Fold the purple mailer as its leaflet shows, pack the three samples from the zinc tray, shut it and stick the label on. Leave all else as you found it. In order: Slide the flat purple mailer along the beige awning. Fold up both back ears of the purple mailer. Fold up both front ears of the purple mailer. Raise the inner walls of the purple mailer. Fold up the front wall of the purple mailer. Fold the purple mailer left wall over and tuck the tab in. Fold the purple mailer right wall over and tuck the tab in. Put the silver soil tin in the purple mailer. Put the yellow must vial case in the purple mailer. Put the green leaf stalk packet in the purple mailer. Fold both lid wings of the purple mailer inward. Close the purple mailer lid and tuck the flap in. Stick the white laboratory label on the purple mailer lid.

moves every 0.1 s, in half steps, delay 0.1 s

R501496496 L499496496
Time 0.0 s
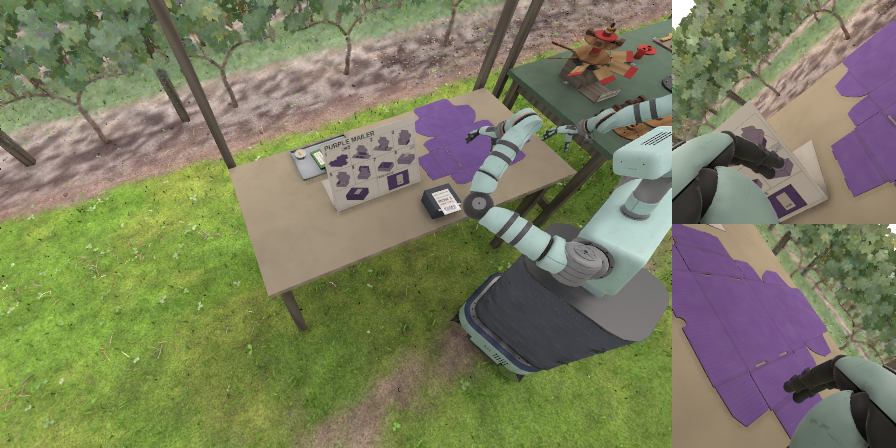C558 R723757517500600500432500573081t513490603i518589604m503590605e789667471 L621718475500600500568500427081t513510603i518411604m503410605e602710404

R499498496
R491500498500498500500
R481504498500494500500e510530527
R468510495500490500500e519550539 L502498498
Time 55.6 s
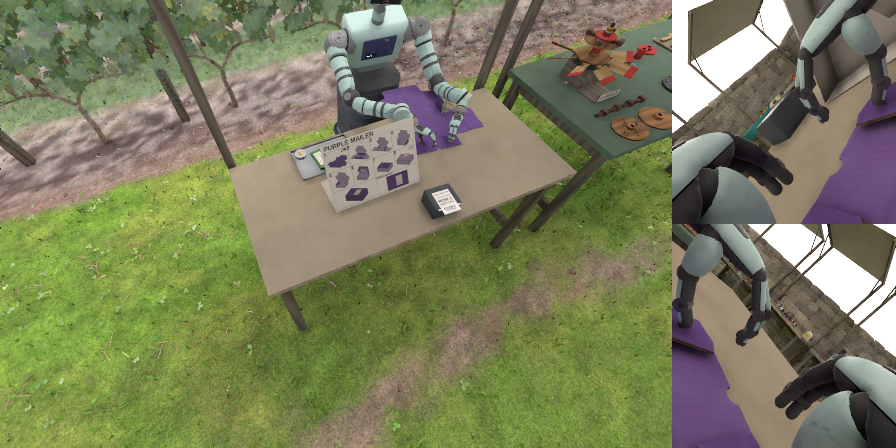C558 R597786548535590473571456446044t513513604i518569605m503569605e503765611 L625786558488590457523544587044t512487604i517431606m503431605e623782663

R484486499500500502500 L510482506504504499500
R465460501501498504500t497491500 L520456516504508499500t499509500
R442426508503494503500 L536422533503514497500
R422408517505490505500t500498500 L550404551505518497500t500501500e549454491
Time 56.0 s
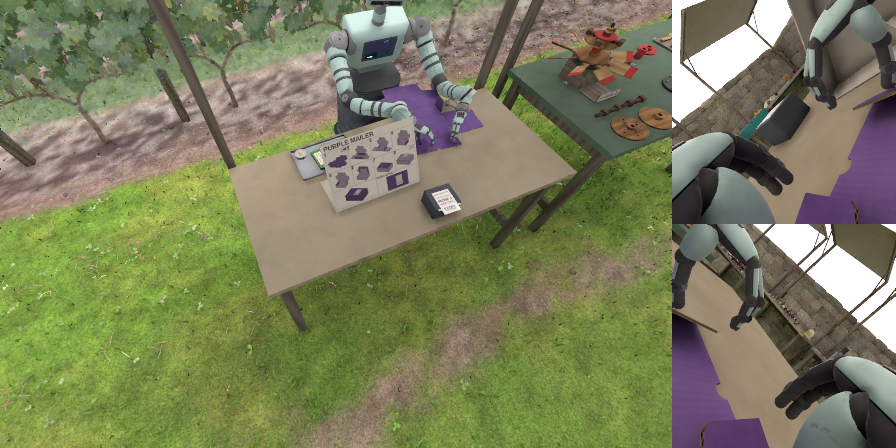C558 R592781548534591475573458446051t511505604i518569605m503569605e500765609 L628780560487591460527542587051t511494604i517431606m503431605e626781662

R404424521503486505500t502503500 L563424566506518499500t501497500
R390454522503486505500t502505500 L578460575506514499500t501495500
R382490521503488503500 L587492582504512499500
R378512524502490502500 L588514585502508500500
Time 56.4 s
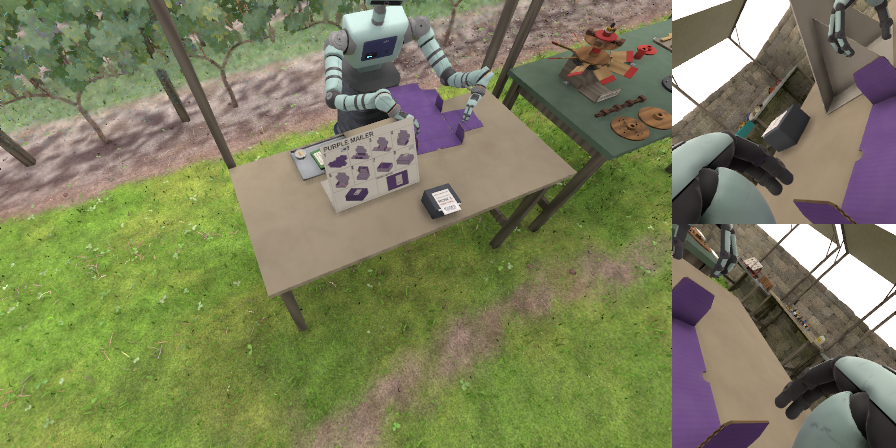C558 R571768552533592479579461452049t512507604i518569605m503569605e481762606 L643768575485592465537538585049t512492604i517431606m503431605e638774666

R374522525502492500500 L589522589500508500500e538512555
R376526525502492500500 L586524588500508500500e532508552
R396542522 L571540573e520510547
R420556517500496502500 L555556556502502500500e508516537
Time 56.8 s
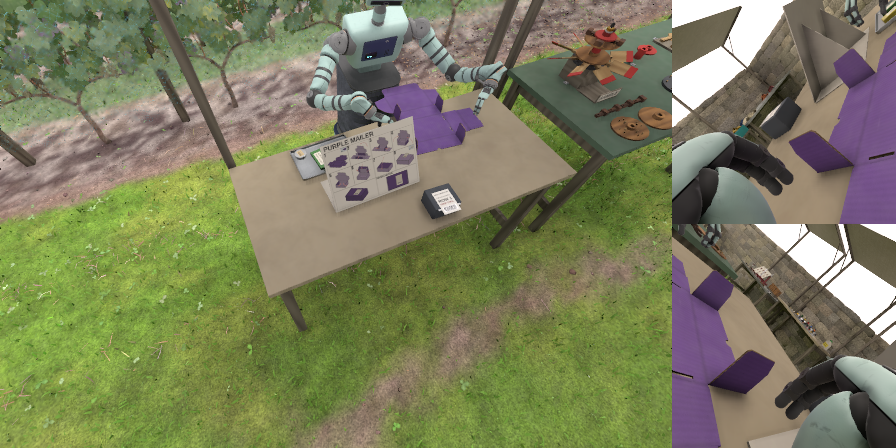C558 R544773556534592481581461456047t512509604i518569605m503569605e456765612 L662773594483592466542538582048t512491604i517431606m503431605e647776679

R447558511 L537556537
R470546504 L521546520
R486524503 L508524510
hold
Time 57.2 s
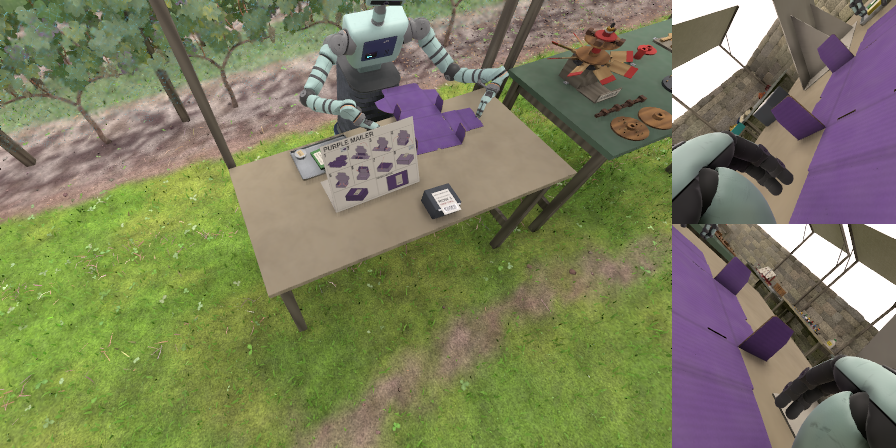C558 R535785558533593482582462457047t512509604i518569605m503569605e446770620 L668785600482593467543538582048t512491604i517431606m503431605e647780686

hold
hold
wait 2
L500498500
L502496500
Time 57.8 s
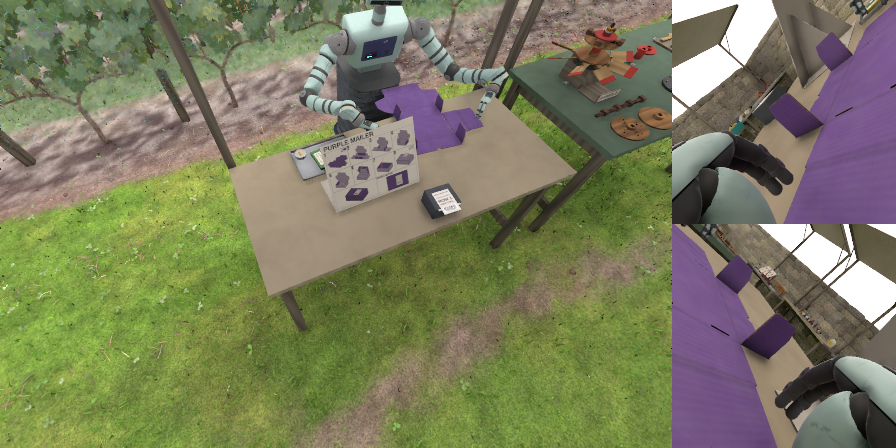C558 R534785558533593482582462457047t512509604i518569605m503569605e446770621 L669785601483593467543537582048t512491604i517431606m503431605e647780686

L500496500
hold
hold
hold
R502498500500502500500 L502498498
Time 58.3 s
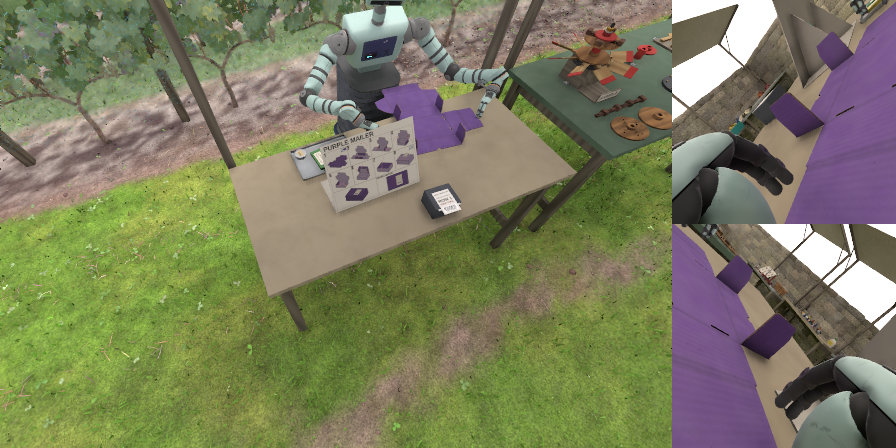C558 R534785558533593482582462457047t512509604i518569605m503569605e446770621 L669785600483593467543537582048t512491604i517431606m503431605e647780686

R504500499 L506498490500502500500
R504500499500502498500 L508498488
R504502499 L506500489500502500500
R504510501500502500500 L501510494
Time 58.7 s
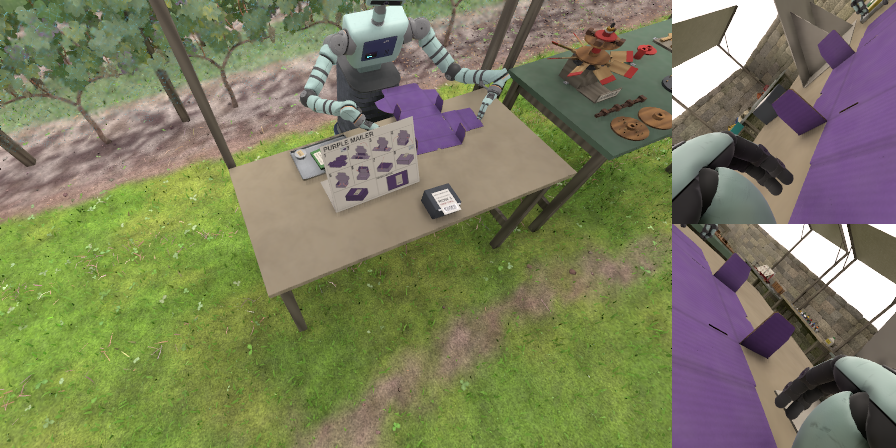C558 R535786558534592481581462456047t512509604i518569605m503569605e447771621 L670785598482593467544537582048t512491604i517431606m503431605e648778684

R505518503 L497518497
R503518503 L496518499
R503514503 L494512501
R509512502 L490510500
